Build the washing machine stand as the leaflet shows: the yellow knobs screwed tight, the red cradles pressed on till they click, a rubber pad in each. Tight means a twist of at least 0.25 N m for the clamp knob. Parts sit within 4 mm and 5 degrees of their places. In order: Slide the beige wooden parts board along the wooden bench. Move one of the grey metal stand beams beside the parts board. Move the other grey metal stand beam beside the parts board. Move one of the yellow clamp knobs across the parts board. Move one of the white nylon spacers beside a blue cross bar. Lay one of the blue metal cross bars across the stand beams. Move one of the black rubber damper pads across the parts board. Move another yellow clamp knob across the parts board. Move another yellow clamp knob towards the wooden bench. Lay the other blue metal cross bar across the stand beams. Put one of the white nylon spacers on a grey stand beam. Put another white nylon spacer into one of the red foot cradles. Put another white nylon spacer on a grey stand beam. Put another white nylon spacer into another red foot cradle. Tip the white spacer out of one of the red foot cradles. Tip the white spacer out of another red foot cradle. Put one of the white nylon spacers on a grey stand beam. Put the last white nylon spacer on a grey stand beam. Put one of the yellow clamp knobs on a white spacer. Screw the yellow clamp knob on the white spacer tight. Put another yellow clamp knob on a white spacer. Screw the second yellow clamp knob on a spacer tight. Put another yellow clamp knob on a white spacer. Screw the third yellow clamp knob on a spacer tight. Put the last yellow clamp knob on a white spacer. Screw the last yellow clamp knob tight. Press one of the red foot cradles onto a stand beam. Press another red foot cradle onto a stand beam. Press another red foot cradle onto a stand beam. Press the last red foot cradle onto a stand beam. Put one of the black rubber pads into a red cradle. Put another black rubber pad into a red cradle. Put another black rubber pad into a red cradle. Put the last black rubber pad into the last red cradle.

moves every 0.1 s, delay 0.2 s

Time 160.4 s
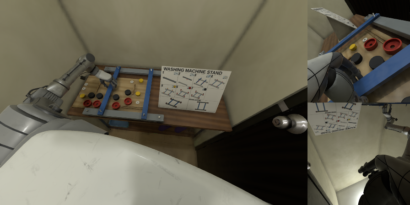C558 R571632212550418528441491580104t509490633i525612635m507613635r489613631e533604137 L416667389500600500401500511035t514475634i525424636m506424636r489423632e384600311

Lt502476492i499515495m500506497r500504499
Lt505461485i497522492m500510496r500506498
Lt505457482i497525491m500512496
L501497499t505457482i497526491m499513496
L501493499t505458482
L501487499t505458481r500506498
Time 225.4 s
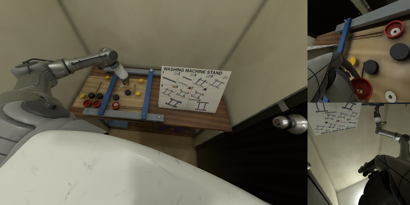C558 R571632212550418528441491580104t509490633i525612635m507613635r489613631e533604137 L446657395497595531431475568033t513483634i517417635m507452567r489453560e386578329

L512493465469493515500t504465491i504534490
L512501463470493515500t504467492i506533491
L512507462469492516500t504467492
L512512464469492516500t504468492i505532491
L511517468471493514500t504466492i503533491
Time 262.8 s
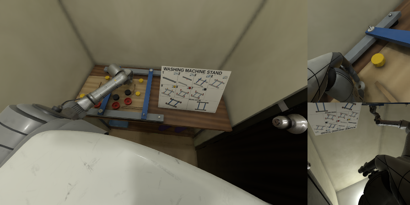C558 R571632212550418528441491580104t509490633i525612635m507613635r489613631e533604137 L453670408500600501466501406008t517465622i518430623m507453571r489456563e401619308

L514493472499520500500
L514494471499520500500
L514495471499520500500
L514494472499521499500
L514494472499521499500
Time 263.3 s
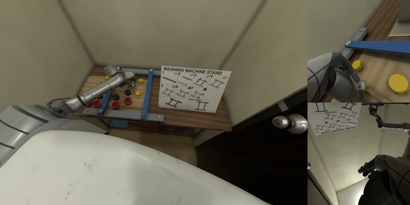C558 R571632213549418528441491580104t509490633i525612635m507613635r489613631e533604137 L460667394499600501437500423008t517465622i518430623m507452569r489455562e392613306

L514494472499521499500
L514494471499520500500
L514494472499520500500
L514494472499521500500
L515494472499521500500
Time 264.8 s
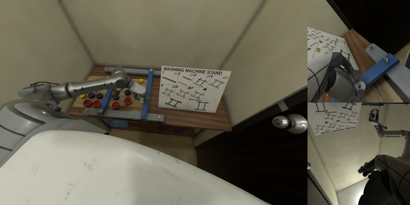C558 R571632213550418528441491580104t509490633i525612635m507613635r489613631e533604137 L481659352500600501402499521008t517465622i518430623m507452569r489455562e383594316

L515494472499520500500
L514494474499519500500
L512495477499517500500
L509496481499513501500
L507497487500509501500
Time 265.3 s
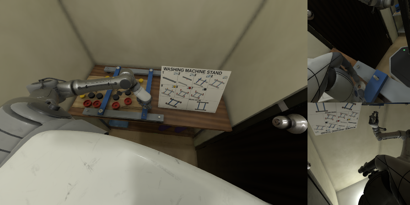C558 R571632213550418528441491580104t509490633i525612635m507613635r489613631e533604137 L487656338500600501415500553008t517465622i518430623m507452569r489455562e387594321

L504498493500505500500t500495498i501504499r500499500
Lt500495498
L500499499499500500500t500495498
Lt499495499
Lt499496499i500505498
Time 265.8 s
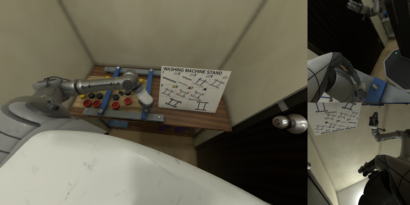C558 R571632213550418528441491580104t509490633i525612635m507613635r489613631e533604137 L489655334500600501422499563008t517465622i518429624m507452569r489454562e391595324

Lt499496499
L497501496496500501500t499496498
L492503492492500502500t500495498
L490504491490500503500t500495498
L491505492491500503500t500495499
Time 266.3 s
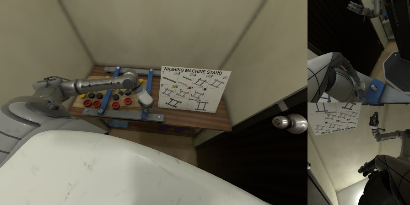C558 R571632213550418528441491580104t509490633i525612635m507613635r489613631e533604137 L488656332499600497422501562008t517465622i518430624m507452569r489454562e391595324

L494508494494500502500t500495499
L497510497t500495499
L499510498t499495498
L500509499t499495498
L501508499t499495498
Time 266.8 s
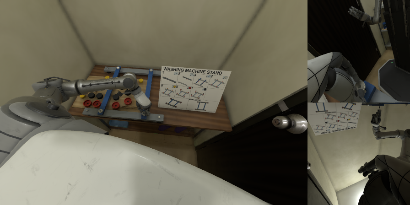C558 R571632213550418528441491580104t509490633i525612635m507613635r489613631e533604137 L485660329496599486422505562008t517465622i518430624m507452569r489454562e390595323

L501508499t499495498
L501508500t499495498
L500508500t499495498
Lt499495499
L501501499t499495499
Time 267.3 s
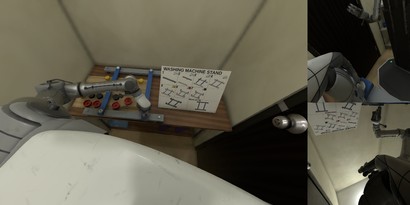C558 R571632213550418528441491580104t509490633i525612635m507613635r489613631e533604137 L485664329496599486422505562008t517465622i518429624m507452569r489454562e391598323

Lt499495498
Lt499495498
Lt500496499i501504499
Lt500499500i500501500
Lt500501500i500499500
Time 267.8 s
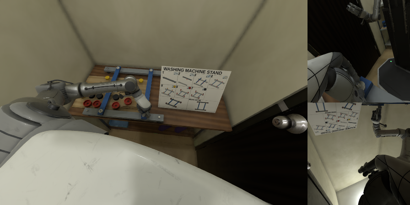C558 R571632213550418528441491580104t509490633i525612635m507613635r489613631e533604137 L485665329496599486422505562008t517465622i518430624m507452569r489454562e392598322

hold
Lt500502500i500498500
Lt499506500i499496500m500501504r500501504
Lt499509500i499493500m500500506r500502506
Lt499508500m500500507r500502507
Li500498500m499500506r500501505
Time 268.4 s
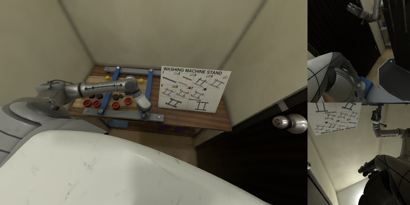C558 R571632213550418528441491580104t509490633i525612635m507613635r489613631e533604137 L485665329496599486422505562012t517467622i518427624m507452570r489454563e392598322

Li500501500m499501505
Lm500501503r500500502
L500495499
L500490500
L501483500
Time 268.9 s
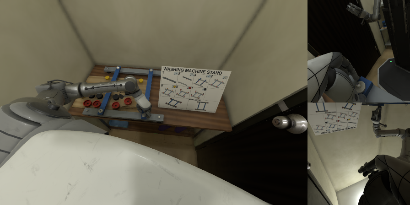C558 R571632213550418528441491580104t509490633i525612635m507613635r489613631e533604137 L485665329496599486422505562021t515475622i517423624m506453580r489456570e392598322

L501477501
L502469502
L502465502
L501470499
L499478496
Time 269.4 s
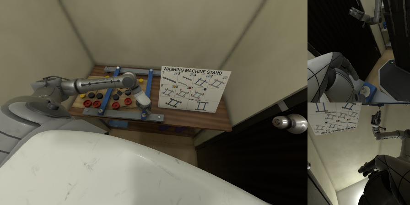C558 R571632213550418528441491580104t509490633i525612635m507613635r489613631e533604137 L485656330496599486422505562021t515475622i517423624m507453580r489456571e390593324

L499488496
hold
hold
hold
hold
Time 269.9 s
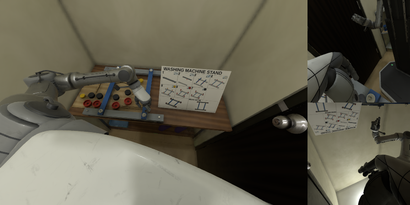C558 R571632213550418528441491580104t509490633i525612635m507613635r489613631e533604137 L485646329496599486422505562021t515475622i517423624m507453580r489456571e388588326

B499500500
B491501499
B477502498
B461503497
B450504496
B446504496
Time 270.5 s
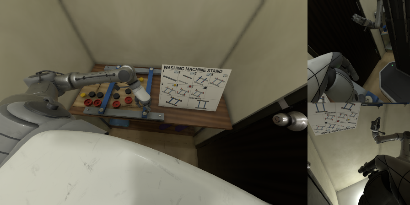C559 R571632211550418528441491580104t509490633i525612635m507613635r489613631e533603136 L484646328495599485422505562021t515475622i517423624m507453580r489456571e388588325

B449504496
B459503497
B474502498
hold
hold
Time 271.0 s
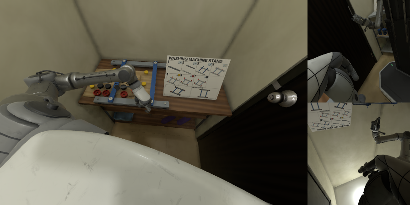C558 R572632213549417527441491580104t509490633i525612635m507613635r489613631e534604140 L485646330496599487422505562021t515475622i517423624m507453580r489456571e390589329

hold
hold
hold
hold
Lt500502502i500497503m500500503
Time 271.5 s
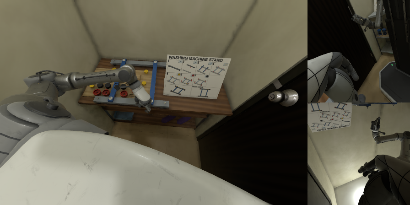C558 R571632212550418528441491580104t509490633i525612635m507613635r489613631e533604136 L485646329496599486422505562021t515475622i517423624m507453580r489456571e388589325

Lt498509508i501487510m499497519
Lt495522512i504475512m498480541
Lt494529509i505472507m499454549
Lt496524502i506480501m501444534
Li505491498m502458513
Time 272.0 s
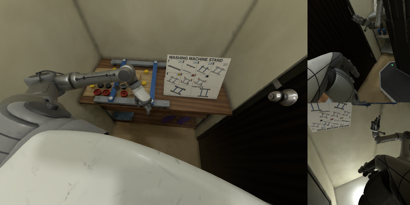C558 R571632212550418528441491580104t509490633i525612635m507613635r489613631e533604137 L485646329496599486422505562052t512491634i519402636m505443613r489456571e388589326

Lt499506498m501476500
Lm500490499
L501500500t500497500i501497499m500500499
L500501509501495500500t501492501i501500499m500507500
L499503522501489501500t502490501i501503499m500511500
